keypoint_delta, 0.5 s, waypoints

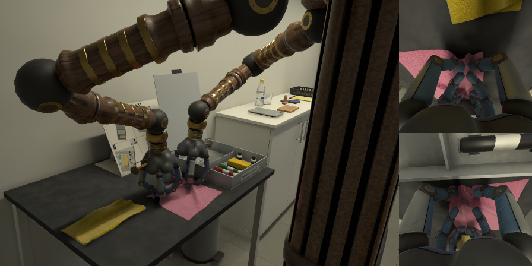R -16 538 1083, -10 99 -10, 8 -9 -99, 59, tips 0 -39 178, 38 1 178, 0 39 179, -40 0 179. L -105 541 979, 9 99 11, -99 10 -6, 20, tips 0 24 171, 15 0 167, 0 -16 167, -16 0 167. Base. Camera 560, 2 30 95, 100 -6 0

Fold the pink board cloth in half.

R502504500510498486506506530t500511500i492498499m500490499r510500499 L499501501481502487505503489t500499508i511500511m500490511r490500511 B500500500
